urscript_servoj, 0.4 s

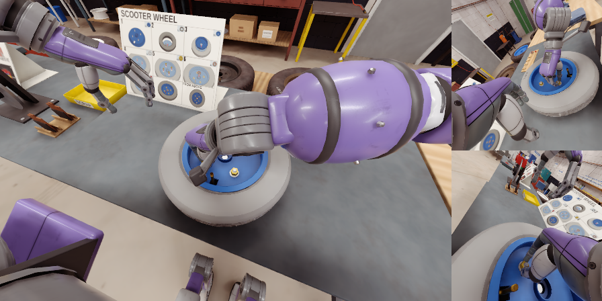R joints 125 12 -99 123 55 -60 61, 356 145 74, 0 0 -100, 48 88 0, 3, tips 12 33 124, 16 58 125, 7 44 67, -10 41 59. L joints 149 99 -95 125 113 -75 -22, 373 317 197, 0 0 -100, -64 76 0, 60, tips 15 -9 124, 21 -85 125, 4 -84 125, -12 -85 122. Torso joints 341. Base. Head 19 55. Camera 179 24 410, 55 19 -81, 33 -94 0
servoj([2.1742, 0.2153, -1.7262, 2.1489, 0.9587, -1.0454, 1.0576]) # right
rq_move(246) # right
set_thumb([0.012, 0.033, 0.124]) # right
set_index([0.016, 0.058, 0.125]) # right
set_middle([0.007, 0.044, 0.067]) # right
set_ring([-0.010, 0.041, 0.059]) # right
servoj([2.5968, 1.7289, -1.6637, 2.1772, 1.9651, -1.3058, -0.3829]) # left
rq_move(95) # left
set_thumb([0.015, -0.009, 0.124]) # left
set_index([0.021, -0.085, 0.125]) # left
set_middle([0.004, -0.084, 0.125]) # left
set_ring([-0.012, -0.085, 0.122]) # left
set_torso([0.341])
set_base([0.000, 0.000, 0.0000])
set_head([0.3334, 0.9515])

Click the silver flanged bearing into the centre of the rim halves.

servoj([2.1630, 0.1948, -1.7171, 2.1606, 0.9146, -1.1269, 1.1730]) # right
rq_move(255) # right
set_thumb([0.021, 0.060, 0.113]) # right
set_index([0.020, 0.037, 0.115]) # right
set_middle([0.007, 0.044, 0.063]) # right
set_ring([-0.010, 0.042, 0.056]) # right
set_ring([-0.012, -0.084, 0.122]) # left
set_base([0.000, 0.000, -0.0001])
